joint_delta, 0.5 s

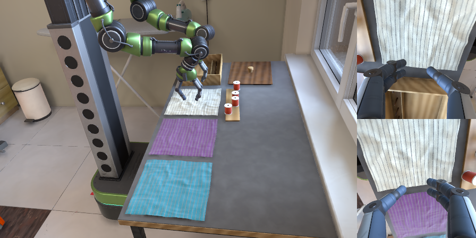R joints -19 5 75 12 -114 20, 406 -93 83, 7 0 -100, 100 0 7, 42, tips 0 -30 145, 12 29 147, -12 29 147. L joints -19 5 74 12 -114 20, 408 92 83, 7 0 -100, -100 1 -7, 42, tips 0 30 145, 12 -29 147, -12 -29 147. Torso joints 757. Base. Camera 650 -1215 729, -22 80 -55, 97 20 -11

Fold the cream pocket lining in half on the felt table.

R508567305498584463501t500500501i500500500m500500500 L504567305503587478501t500500500i500500500m500500500 B500500500
